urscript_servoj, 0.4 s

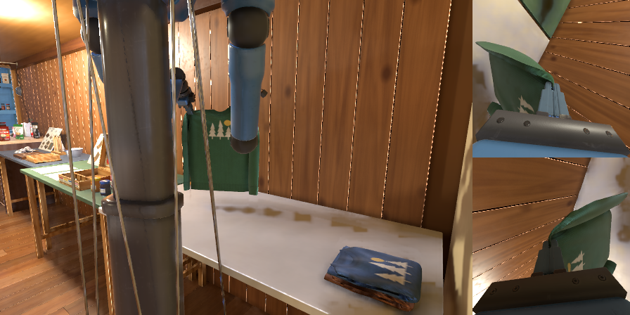R joints -11 22 125 -9 -100 -84, 612 -145 479, 74 -1 -67, -67 1 -74, 3. L joints -11 23 125 -8 -100 -84, 613 145 479, 74 0 -67, 67 0 74, 3. Torso joints 837. Base. Camera -667 -319 482, 97 17 -17, 18 -98 0
servoj([-0.1941, 0.3918, 2.1853, -0.1547, -1.7461, -1.4622]) # right
rq_move(246) # right
servoj([-0.1915, 0.3931, 2.1829, -0.1458, -1.7459, -1.4710]) # left
rq_move(246) # left
set_torso([0.837])
set_base([0.000, 0.000, 0.0000])

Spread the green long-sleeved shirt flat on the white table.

servoj([-0.1953, 0.3920, 2.1850, -0.1563, -1.7455, -1.4636]) # right
rq_move(251) # right
servoj([-0.1905, 0.3926, 2.1831, -0.1455, -1.7450, -1.4698]) # left
rq_move(251) # left
set_base([-0.001, -0.004, 0.0079])
